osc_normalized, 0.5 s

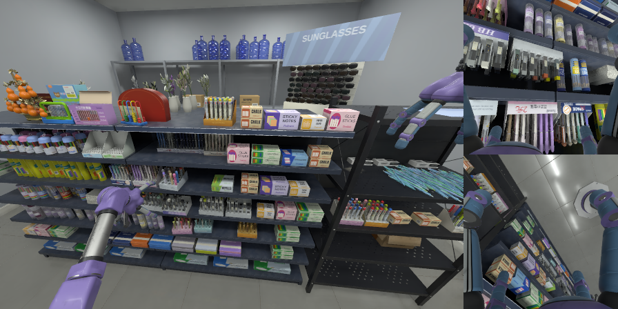R 432 -662 1404, 0 0 -100, 0 100 0, 195, tips 0 -110 179, 109 0 179, 0 109 179, -109 0 179. L 860 400 944, 70 9 -71, -58 64 -50, 195, tips 0 129 166, 128 0 167, 0 -129 166, -129 0 166. Camera 111 -15 1562, 89 -15 -43, -16 -99 0

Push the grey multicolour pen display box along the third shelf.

[0.000, 0.000, 0.000, 0.000, 0.000, 0.000, -1.00, 0.000, 0.000, 0.000, 0.000, 0.000, 0.000, 0.000, 0.000, 0.000, 0.000, 0.000, 0.000, 0.224, -0.031, -0.087, 0.002, 0.026, 0.048, -1.00, 0.000, 0.044, -0.041, 0.061, 0.000, -0.030, 0.000, -0.056, -0.028, -0.052, 0.002, -0.030]
